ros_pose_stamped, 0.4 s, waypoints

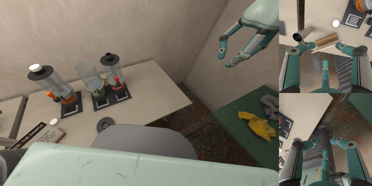R 382 -250 1353, 0 0 -100, -81 -58 0, 32, tips 0 -24 147, 21 12 146, -21 12 146. L 173 692 1127, 0 -1 -100, 96 -28 0, 61, tips 0 39 146, 34 -19 146, -33 -19 146. Base. Camera 96 9 1527, 59 6 -81, 10 -100 0
right_pose: {position: {x: 0.3824, y: -0.2505, z: 1.3531}, orientation: {x: -0.889, y: 0.459, z: 0.000, w: 0.001}}
right_gripper: {position: 0.0320}
right_thumb: {thumb_x: 0.0000, thumb_y: -0.0245, thumb_z: 0.1467}
right_index: {index_x: 0.0205, index_y: 0.0119, index_z: 0.1464}
right_middle: {middle_x: -0.0206, middle_y: 0.0119, middle_z: 0.1463}
left_pose: {position: {x: 0.1732, y: 0.6918, z: 1.1269}, orientation: {x: 0.801, y: 0.599, z: -0.003, w: 0.002}}
left_gripper: {position: 0.0614}
left_thumb: {thumb_x: 0.0000, thumb_y: 0.0390, thumb_z: 0.1465}
left_index: {index_x: 0.0336, index_y: -0.0192, index_z: 0.1464}
left_middle: {middle_x: -0.0332, middle_y: -0.0193, middle_z: 0.1465}
base: {forward: 0.0000, left: 0.0000, turn_left: 0.000}

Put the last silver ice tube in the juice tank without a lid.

right_pose: {position: {x: 0.3825, y: -0.2503, z: 1.3530}, orientation: {x: -0.889, y: 0.459, z: 0.000, w: 0.001}}
right_gripper: {position: 0.0319}
right_index: {index_x: 0.0208, index_y: 0.0120, index_z: 0.1465}
right_middle: {middle_x: -0.0200, middle_y: 0.0128, middle_z: 0.1458}
left_pose: {position: {x: 0.1232, y: 0.7835, z: 1.1085}, orientation: {x: 0.790, y: 0.613, z: -0.002, w: -0.001}}
left_gripper: {position: 0.0619}
left_thumb: {thumb_x: 0.0000, thumb_y: 0.0394, thumb_z: 0.1465}
left_index: {index_x: 0.0339, index_y: -0.0195, index_z: 0.1465}
left_middle: {middle_x: -0.0336, middle_y: -0.0195, middle_z: 0.1466}
